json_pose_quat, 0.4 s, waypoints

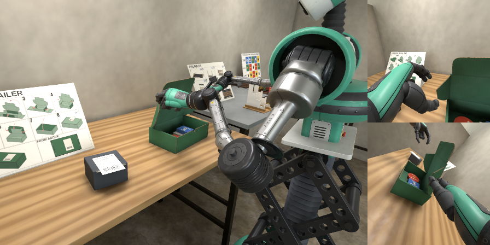R 567 -260 901, 9 36 -93, 23 90 37, 30, tips 55 104 74, 27 143 97, 4 153 102, -18 145 98, -39 122 86. L 505 168 1013, 65 -36 -66, -74 -49 -46, 54, tips 15 -12 125, 24 -81 125, 6 -81 125, -10 -40 66, -21 -39 60. Base. Camera -82 905 1308, 53 -77 -36, -81 -59 6
{"right": {"position": [0.567, -0.260, 0.901], "rotation": [0.024, 0.122, 0.974, 0.189], "gripper": 0.030, "thumb": [0.055, 0.104, 0.074], "index": [0.027, 0.143, 0.097], "middle": [0.004, 0.153, 0.102], "ring": [-0.018, 0.145, 0.098], "little": [-0.039, 0.122, 0.086]}, "left": {"position": [0.505, 0.168, 1.013], "rotation": [0.034, -0.759, 0.506, -0.408], "gripper": 0.054, "thumb": [0.015, -0.012, 0.125], "index": [0.024, -0.081, 0.125], "middle": [0.006, -0.081, 0.125], "ring": [-0.010, -0.040, 0.066], "little": [-0.021, -0.039, 0.060]}, "base": [0.000, 0.000, 0.000]}

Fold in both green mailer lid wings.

{"right": {"gripper": 0.029, "thumb": [0.056, 0.104, 0.074], "ring": [-0.018, 0.144, 0.098], "little": [-0.039, 0.123, 0.086]}, "left": {"position": [0.536, 0.171, 0.984], "rotation": [-0.087, -0.780, 0.348, -0.513], "gripper": 0.055, "index": [0.024, -0.082, 0.125], "ring": [-0.010, -0.041, 0.066], "little": [-0.021, -0.039, 0.059]}}
